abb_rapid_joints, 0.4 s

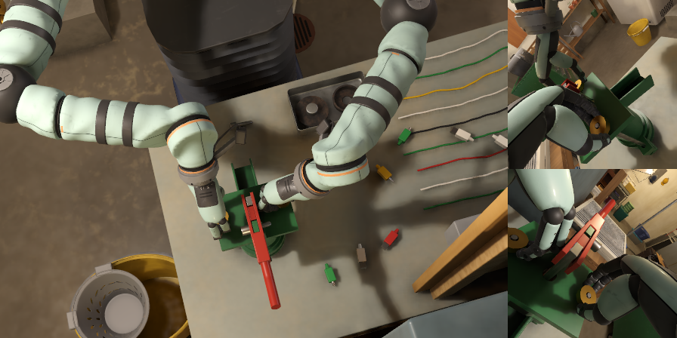R joints 95 50 -81 100 86 -90 111, 570 -104 217, -1 1 -100, 99 -13 -1, 21, tips 11 23 104, 21 57 105, 6 57 105. L joints 86 32 -60 63 130 -84 -23, 574 9 217, 0 1 -100, 1 100 1, 22, tips 14 -22 104, 20 -57 105, 5 -56 105. Torso joints 245. Base. Camera 879 -21 1303, -33 0 -94, 26 96 -9
T_ROB_R: MoveAbsJ [94.9,50.1,-81.0,100.0,85.9,-89.8,110.5], vmax, fine, tool0;
T_ROB_R: g_MoveTo 21.1;
T_ROB_R: Set_thumb [10.7,23.2,104.0];
T_ROB_R: Set_index [20.8,56.5,105.5];
T_ROB_R: Set_middle [5.5,57.3,105.4];
T_ROB_L: MoveAbsJ [86.0,32.3,-59.9,63.0,129.9,-83.9,-23.3], vmax, fine, tool0;
T_ROB_L: g_MoveTo 21.6;
T_ROB_L: Set_thumb [13.7,-22.3,104.3];
T_ROB_L: Set_index [20.1,-57.4,105.5];
T_ROB_L: Set_middle [4.8,-55.6,104.7];
Set_torso [245.3];
Set_base [0.0,0.0,0.0];

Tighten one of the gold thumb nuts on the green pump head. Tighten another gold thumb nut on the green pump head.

T_ROB_R: MoveAbsJ [92.8,51.6,-78.4,101.0,84.3,-86.6,102.2], vmax, fine, tool0;
T_ROB_R: g_MoveTo 23.7;
T_ROB_R: Set_thumb [4.4,21.5,102.8];
T_ROB_R: Set_index [21.0,58.4,104.6];
T_ROB_R: Set_middle [4.6,59.4,104.6];
T_ROB_L: MoveAbsJ [85.4,34.8,-61.0,68.5,124.9,-78.0,-15.8], vmax, fine, tool0;
T_ROB_L: g_MoveTo 24.8;
T_ROB_L: Set_thumb [18.6,-21.4,104.6];
T_ROB_L: Set_index [20.3,-59.8,105.6];
T_ROB_L: Set_middle [4.6,-57.2,104.8];
Set_base [0.1,-0.1,0.0];
